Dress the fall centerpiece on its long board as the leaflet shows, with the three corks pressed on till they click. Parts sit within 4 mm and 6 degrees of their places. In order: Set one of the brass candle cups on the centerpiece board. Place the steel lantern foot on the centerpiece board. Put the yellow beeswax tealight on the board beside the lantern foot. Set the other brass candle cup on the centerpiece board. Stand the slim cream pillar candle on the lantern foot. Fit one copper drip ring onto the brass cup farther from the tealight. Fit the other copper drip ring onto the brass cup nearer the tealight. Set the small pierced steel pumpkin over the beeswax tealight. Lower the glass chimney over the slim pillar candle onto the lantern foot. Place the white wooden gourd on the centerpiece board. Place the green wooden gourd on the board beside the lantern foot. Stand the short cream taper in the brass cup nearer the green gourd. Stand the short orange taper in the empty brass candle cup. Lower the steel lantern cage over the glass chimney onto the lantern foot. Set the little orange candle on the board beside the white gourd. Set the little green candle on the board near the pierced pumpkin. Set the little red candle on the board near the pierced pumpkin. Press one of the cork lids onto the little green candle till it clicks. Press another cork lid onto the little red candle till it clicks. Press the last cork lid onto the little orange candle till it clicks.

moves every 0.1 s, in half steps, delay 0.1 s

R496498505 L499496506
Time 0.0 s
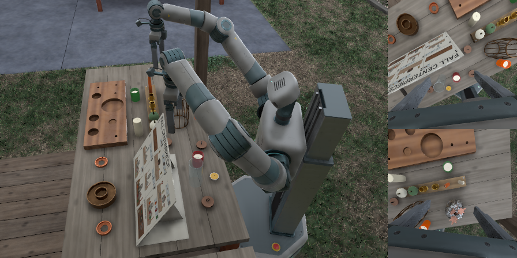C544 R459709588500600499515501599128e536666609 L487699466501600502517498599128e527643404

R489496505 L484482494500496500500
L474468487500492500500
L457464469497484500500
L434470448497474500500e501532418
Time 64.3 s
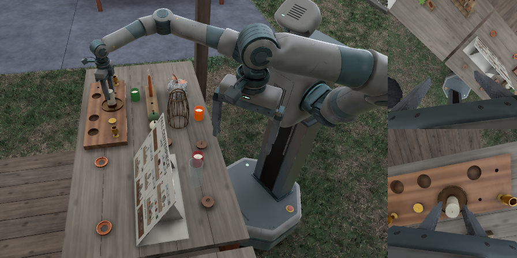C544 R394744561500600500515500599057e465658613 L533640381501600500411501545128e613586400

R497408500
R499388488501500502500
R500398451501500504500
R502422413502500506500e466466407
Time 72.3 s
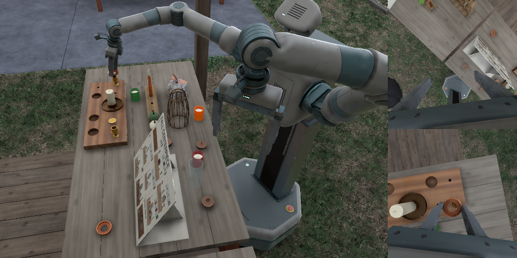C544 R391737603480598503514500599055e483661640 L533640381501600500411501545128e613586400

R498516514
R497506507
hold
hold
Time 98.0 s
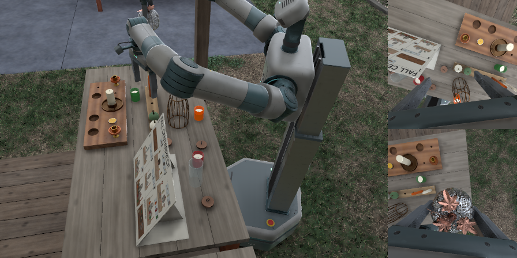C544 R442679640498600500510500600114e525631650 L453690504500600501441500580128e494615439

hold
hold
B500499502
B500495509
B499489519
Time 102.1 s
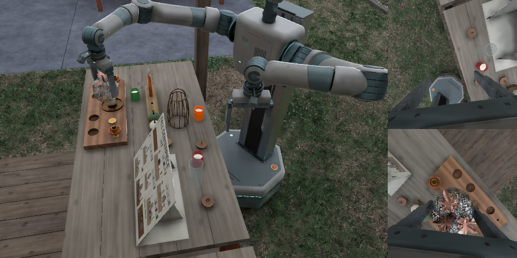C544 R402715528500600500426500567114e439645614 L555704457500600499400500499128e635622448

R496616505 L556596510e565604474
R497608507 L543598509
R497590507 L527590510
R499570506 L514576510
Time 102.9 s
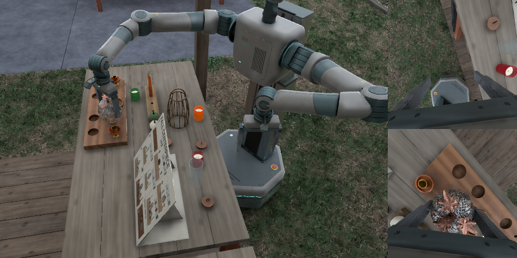C544 R402743528500600500425500567114e437660614 L568733457501600500400501499128e646639443

hold
hold
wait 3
R502496506 L492490510
R503496508 L495488513
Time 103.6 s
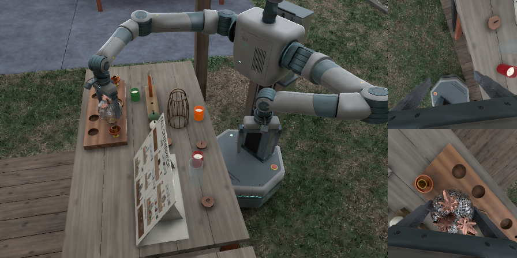C544 R402744528500600500425500567114e437661614 L568734457501600500400501499128e646640443

R506494508 L494488516
L495488518
hold
hold
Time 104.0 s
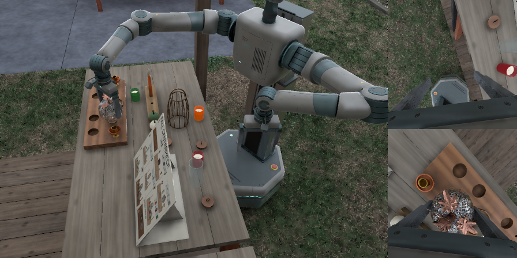C544 R402743528500600500425500567114e437660614 L568733458501600500400501499128e646640443

hold
R495502503
R492506503
R492510503
R495512503
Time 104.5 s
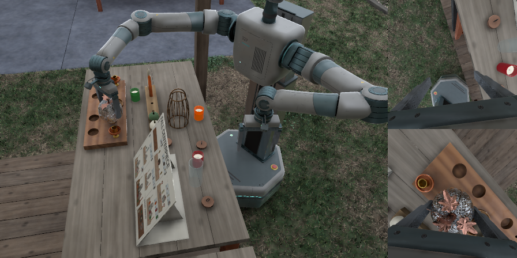C544 R402744528500600500425500567114e437661614 L568733458501600500400501499128e646639443

R498516504
R499520506
R499526506
R499526506
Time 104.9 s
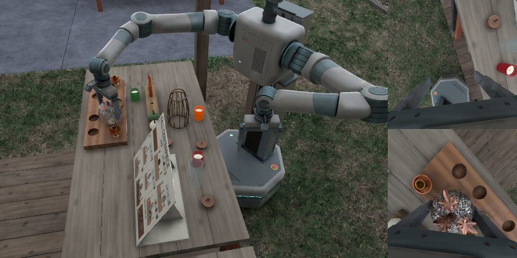C544 R401747528500600500425500567114e437663613 L568733458501600500400501499128e646639443

R499518506
hold
hold
R499502506500500500514
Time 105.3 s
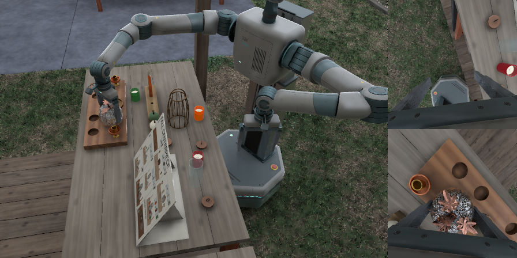C544 R401751528500600500425500567114e437664612 L568733458501600500400501499128e646639443

hold
hold
hold
R502490506
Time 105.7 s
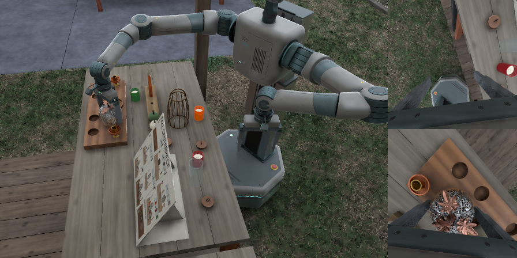C544 R401752528500600500425500567128e437665612 L568733458501600500400501499128e646640443

R501470504
R499444506
R498408504e519476423
R499382506
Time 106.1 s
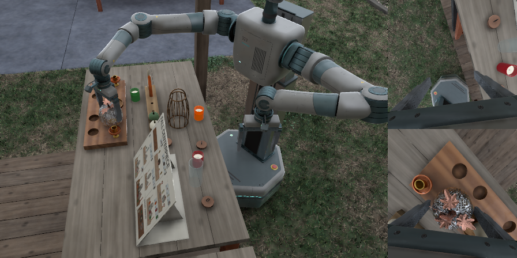C544 R401746528500600500425500567128e437663613 L568733458501600500400501499128e646639443

R499364506
R501360504
R511366495
R527374483500500500500 L491492509
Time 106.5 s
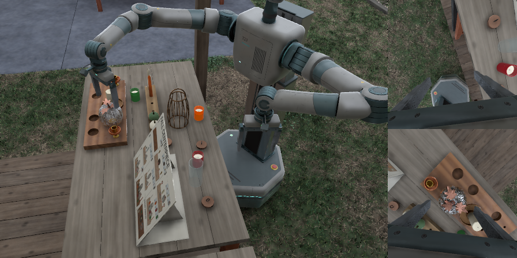C544 R401724528500600500425500567128e438652614 L568733458501600500400501499128e646639443

R551390464498498501500
R572406447497498502500
R586426435497498502500
R593440427497498502496e543480370
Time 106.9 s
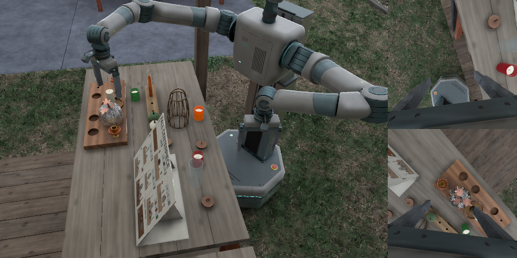C544 R410706520499600498425500566128e441642611 L568733458501600500400501499128e646639443

R597452422497498502500
R601460421495498503492
R603466420
R603472420495500503490
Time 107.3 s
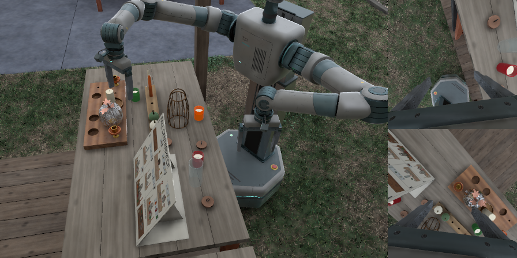C544 R427698506496600496424500565116e445635603 L568733458501600500400501499128e646639443

R603478420495500503500
R605482419495498503491
R605486419494498502500
R606488418494498502491e582516345
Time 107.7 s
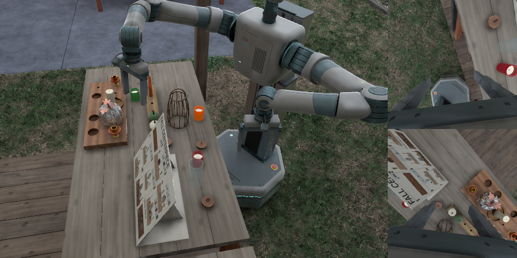C544 R445695491494600494424499565097e450632592 L568733458501600500400501499128e646639443

R603492418494498502500e590518344
R605494419495498503492
R607498420495496503500
R613500421495496503500
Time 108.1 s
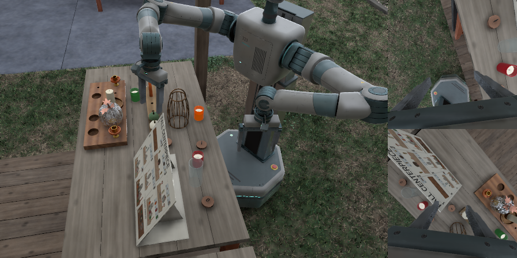C544 R463694477492599491423500564080e458628579 L568733458501600500400501499128e646639443

R616502421495494503500
R618506424495494503500
R623514428498492504500
R627526433498490504500
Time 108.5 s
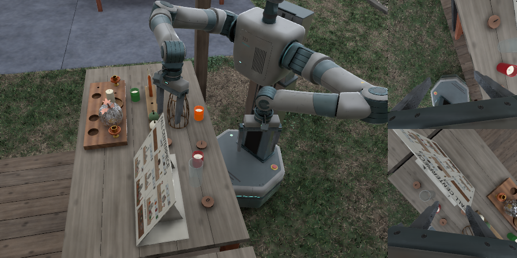C544 R482694462490599489422500563080e469628565 L568733458501600500400501499128e646639443

R627550440498488504500
R621578449498486504500
R610604465501486504500
R599620477
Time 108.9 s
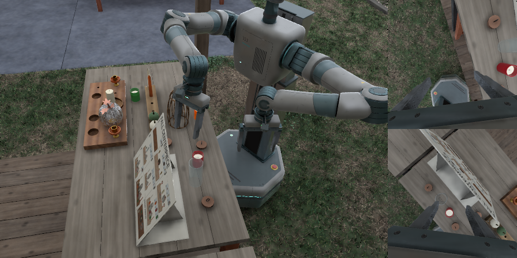C544 R498702448488598486422500562080e482631552 L568733458501600500400501499128e645639443

R587628492502484503500
R578628504
R569614518503482500500
R563596527
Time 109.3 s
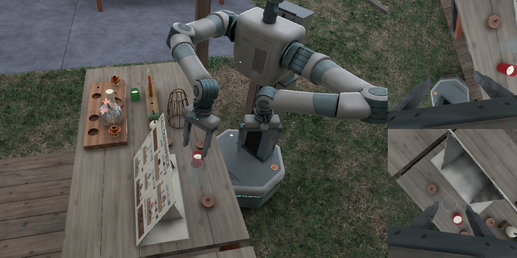C544 R505720442487598485422499563080e488641544 L568733458501600500400501499128e645639443

R558572530
R557552533
hold
hold
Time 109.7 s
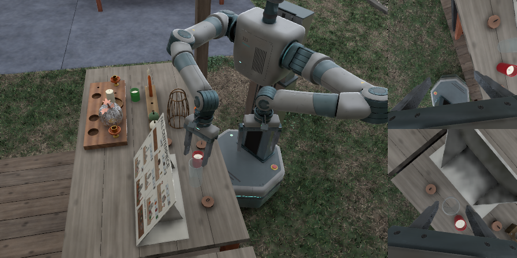C544 R506729441487598485422500563080e488647543 L568733458501600500400501499128e645639443

hold
R561552535506480498500
R567580536
R567592536
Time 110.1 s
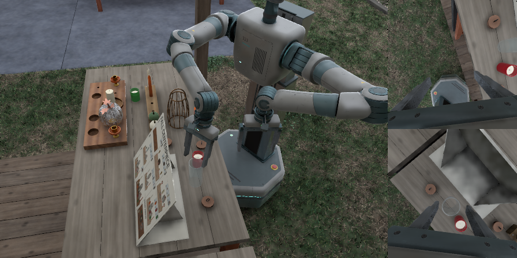C544 R506732441487598484422500563080e488648542 L568733458501600500400501499128e645639443

R565576537
R563552537
R564536538
R564526538506480498500
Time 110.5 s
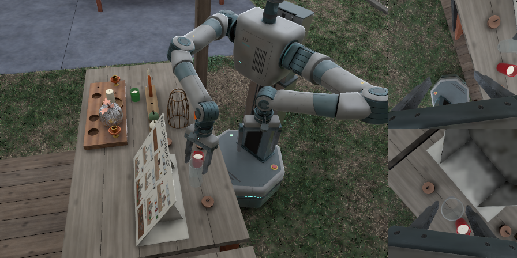C544 R506742441487598484422500563080e488654541 L568733458501600500400501499128e645639443

hold
hold
R565518537506480498460
R565516537506480498460
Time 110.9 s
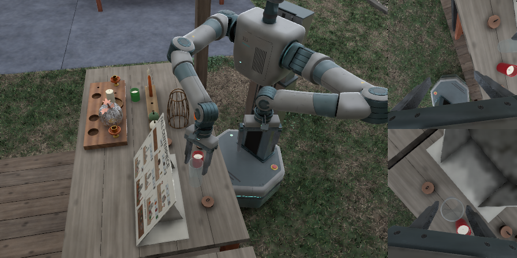C544 R506743441487598484422500563080e488655541 L568733458501600500400501499128e645639443

R566516539506480498460
R565518540506480498490
R565512540506480498490
R562492540507480500490e583552451
R558464540507482500500e581534452
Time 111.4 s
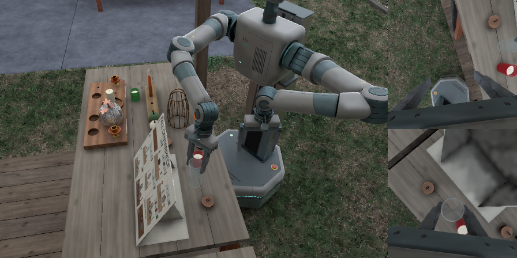C544 R506743441487598484422500563059e488655541 L568733458501600500400501499128e645639443

R551428548507484500500e570508463
R541404559504488499500
R529392573504492499500
R519394587504496499500
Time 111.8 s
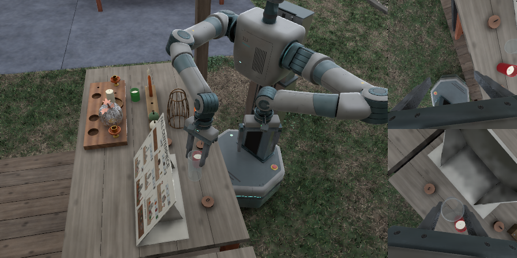C544 R505730442487598484423500564059e487646544 L568733458501600500400501499128e645639443

R507400600504498499500
R500406608504502499500
R489412613504506499500
R481418616504510499500
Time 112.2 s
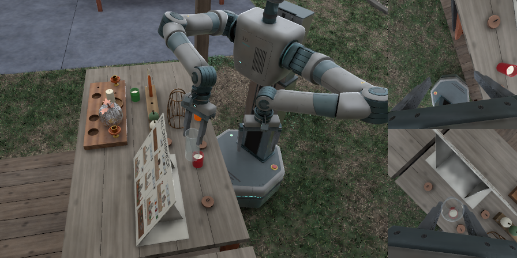C544 R502710454486598483426501568059e478632555 L568733458501600500400501499128e645639443

R477426621504510499500
R473434624503512500500
R467440626503512500500e483490524
R458444628502514499500e481492528
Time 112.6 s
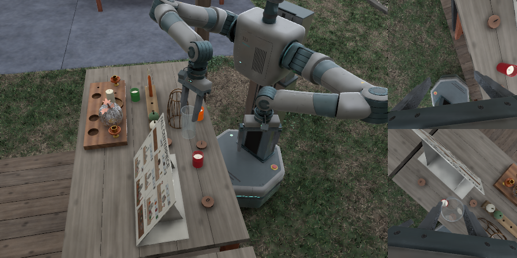C544 R498697472485598485431501573059e469622570 L568733458501600500400501499128e645639443

R448448624502518499500e480496531
R444456625502518499500e477504531
R437462625502518499500e476510532
R431468624502518499500e474514533
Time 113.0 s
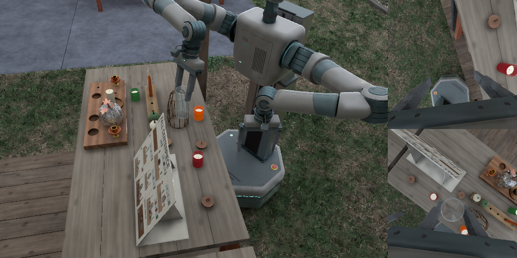C544 R491689493483598486438501578059e460615589 L568733458501600500400501499128e646639443

R424474622503520498500e474520533
R418480616502520499500e474524533
R410488612502520499500e475528530
R404492607502520499500e475532527
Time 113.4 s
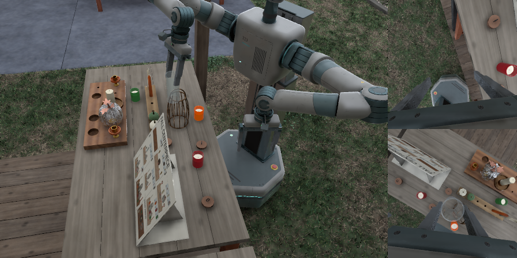C544 R479685513483598488447501585059e453614609 L568733458501600500400501499128e646639443

R396496600502520499500e476536522
R390500594502520499500e479538515
R386502588501518502500e481538508
R384506582501518502500e482538503
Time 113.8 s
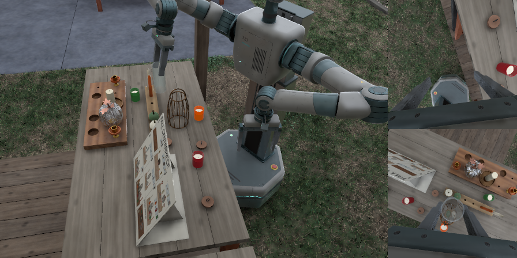C544 R462684530482598491457501590059e447618628 L568733458501600500400501499128e646639443

R382508576500518500500e483538493
R377510569500518500500e484536484
R374514564500518500500e484534474
R373518560501518502500e484532467
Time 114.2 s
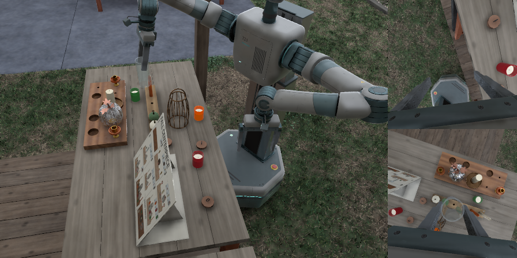C544 R442687542481598493466501594059e445625642 L568733458500600500400500499128e646639443

R373522555501518502500e483532455
R372526551501518502500e482532447
R372532548501516502500e481534442
R375538544501516502500e481532435
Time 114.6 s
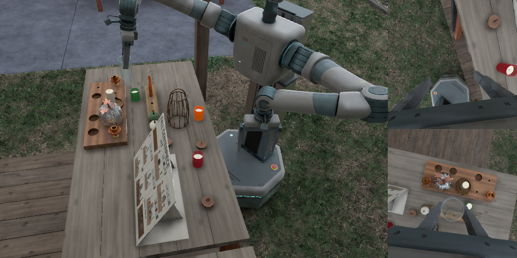C544 R421691551481598495477500597059e443631649 L568733458501600500400500499128e646640443

R384546540500514503500e481532431
R398550535500512503500
R424554527498510501500
R448550517
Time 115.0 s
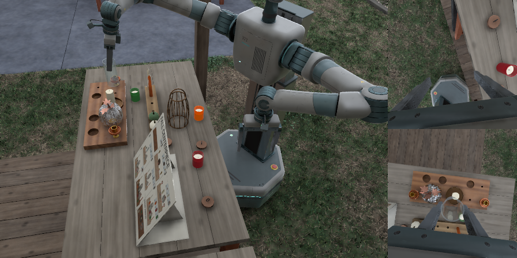C544 R401699558481598497485500599059e441637650 L568733458501600500400501499128e646639443

R472538510
R486522505
R495510506
hold
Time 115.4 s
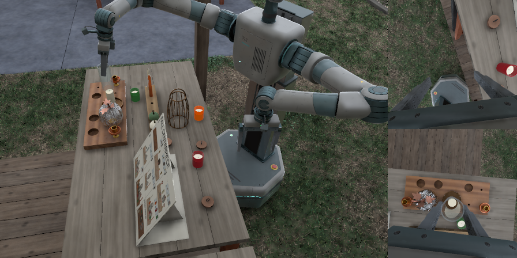C544 R394707560480598497488500599059e440641650 L568733458501600500400501499128e646639443

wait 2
R498494504
hold
R499508506
R500534510
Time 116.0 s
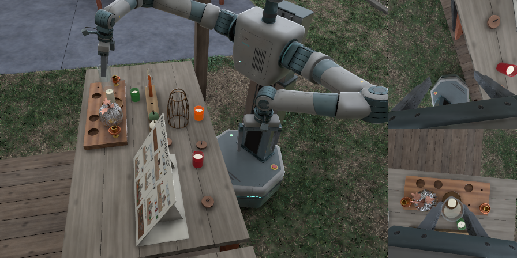C544 R394708560480598497488500599059e440641650 L568733458501600500400501499128e646639443

R499562513
R499586513
R499588508e483538427
R500578507
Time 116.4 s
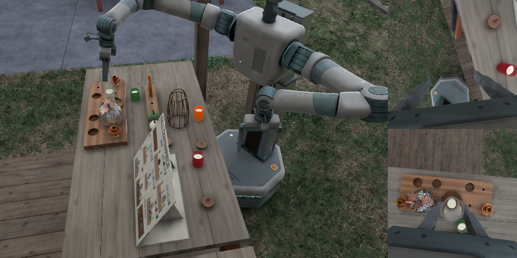C544 R394717561480598497488500599059e439645651 L568733458501600500400501499128e646639443

R501554504
R501532504
R499522506
R497522507
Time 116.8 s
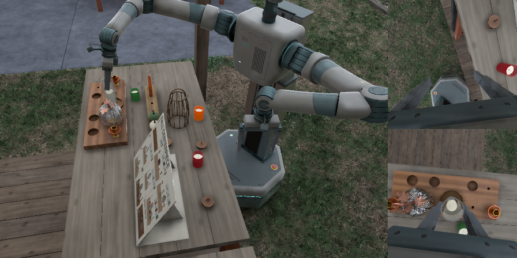C544 R394729561480598497488500599059e439649651 L568733458501600500400501499128e646640443

R497528507
R498530504
R499526506
R499514506
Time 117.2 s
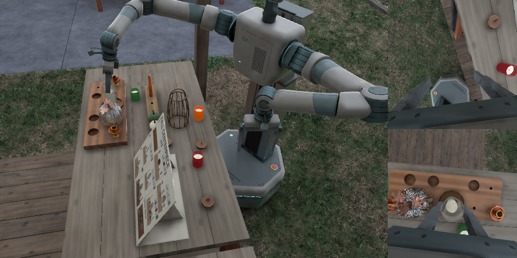C544 R394734561480598497488501599059e438651651 L568733458501600500400501499128e646640443

hold
hold
hold
hold
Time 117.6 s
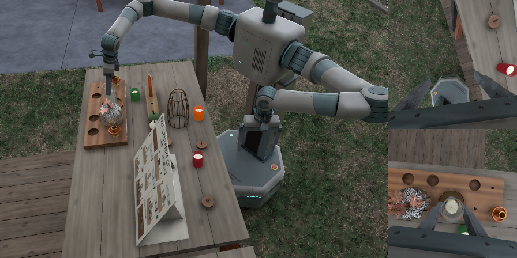C544 R394736561480598497488501599059e438652650 L568733458501600500400501499128e646640443

R497496507
R496496508
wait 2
R497496507503502500500
hold
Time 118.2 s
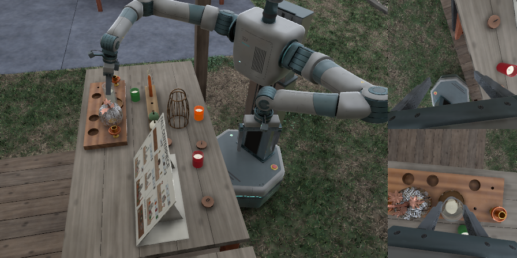C544 R394736561481598497487501599059e438652651 L568733458501600500400501499128e646640443

hold
hold
R496496505500500500518
hold
hold
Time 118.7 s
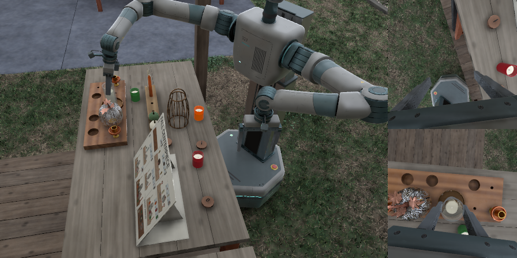C544 R394736561480598498488500599059e438652650 L568733458501600500400501499128e646640443

hold
hold
hold
R499496506
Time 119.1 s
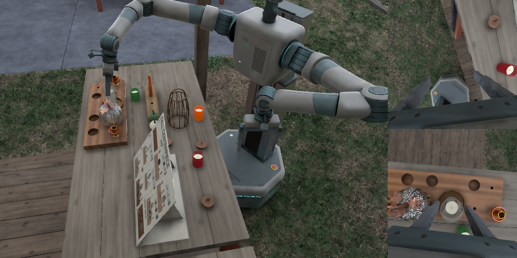C544 R394736561480598498488500599077e438652650 L568733458501600500400501499128e646639443

R499478506
R499452506
R504418499500502500500
R515398494499506498500
R543404475499516496500e498456406
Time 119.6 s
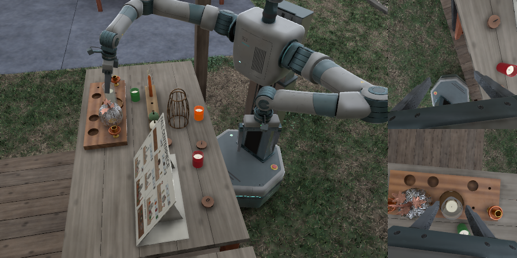C544 R394730561480598498488500599077e438650651 L568733458501600500400501499128e646640443

R571426455500526493500
R594454439501536492500
R604472429502540489497
R609488429500540490500
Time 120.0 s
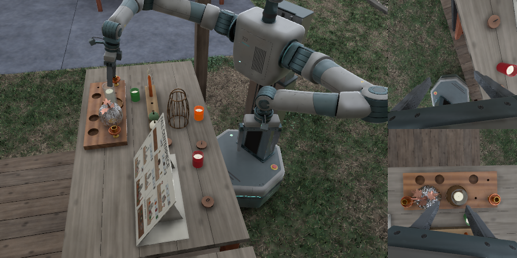C544 R404717554483599499501501600077e439642645 L568733458501600500400501499128e646640443

R610498427499540488500e502492347
R611508429498540490500e505498347
R609516429496540488500e508504345
R607526430496540488500
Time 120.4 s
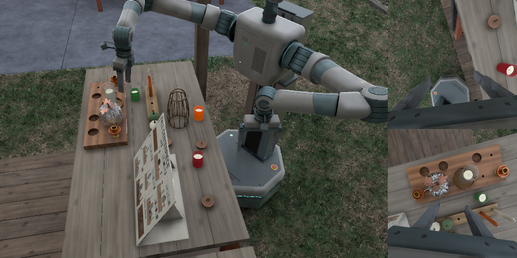C544 R423716540489599503525500597074e439639633 L568733458501600500400501499128e646639443

R603536430495540489500
R599550433496538491500
R594562436494536492500
R581572445494530492500
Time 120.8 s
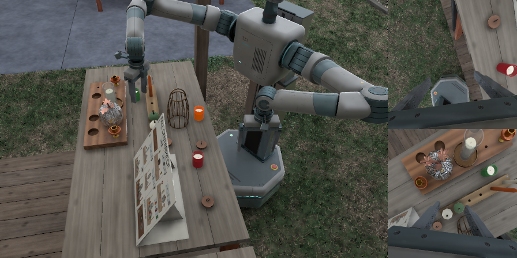C544 R441722528495600503547500588074e440639620 L568733458501600500400501499128e646639443

R567580456495526493500
R545578471497518495500e518562380
R527570483
R512550496497506500500
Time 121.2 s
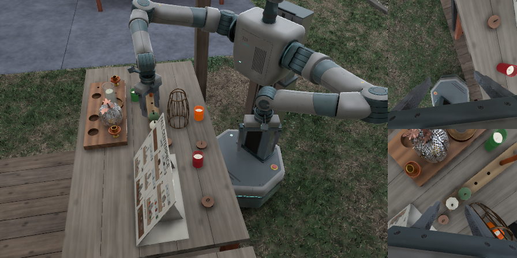C544 R454736518499600501561499579074e440645609 L568733458501600500400501499128e646639443

R504530502
R500514503
R498504504499500498500
hold
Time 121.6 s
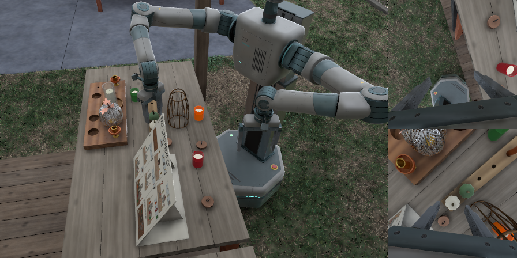C544 R456743517499600500563500578074e440648607 L568733458501600500400501499128e646639443

hold
hold
R499532506
R502566506
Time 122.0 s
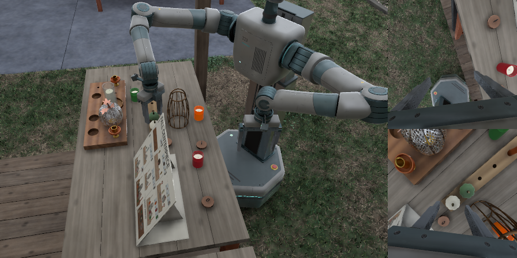C544 R456744517500600500563500578074e440648607 L568733458501600500400501499128e646639443

R502578506
R501564504
R499538506
R499518506
